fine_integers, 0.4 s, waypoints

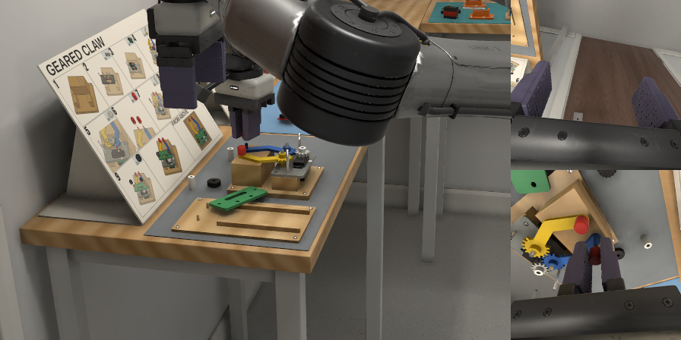R 582 -157 91, 0 0 -100, 94 -34 0, 14. L 499 292 315, 0 0 -100, 0 100 0, 94. Camera 148 1203 605, 27 -88 -38, -96 -28 -4
58228,-15654,9105,25732,17997,14,1400,49906,29195,31482,-7,31414,-7,9400

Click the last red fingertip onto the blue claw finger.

58307,-15580,8781,25733,17988,17,0,49905,29210,31481,-10,31415,-8,9400
